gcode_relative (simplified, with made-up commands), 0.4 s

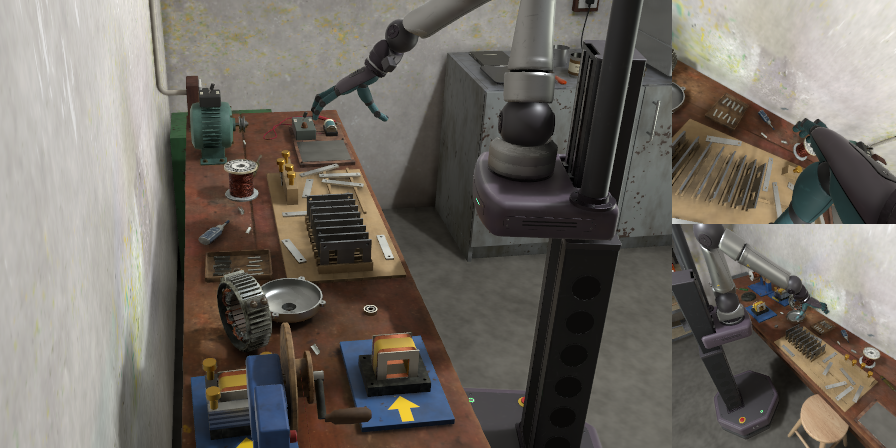R 437 -198 306, 0 0 -100, 100 0 0, 96, tips 14 -36 107, 21 129 108, 4 129 109, -13 127 108, -30 123 86. Base. Camera 387 1650 994, 4 -89 -46, -100 -5 2

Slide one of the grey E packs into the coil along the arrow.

G91 G1 X3.1 Y-3.2 Z-11.5 A0.0 B0.0 C0.3 S96.0
M100 (thumb) 2.6 4.3 4.6
M100 (index) 0.1 -4.3 4.5
M100 (middle) -0.1 -5.2 3.9
M100 (ring) -0.1 -4.6 4.2
M100 (little) 2.2 -6.0 5.9
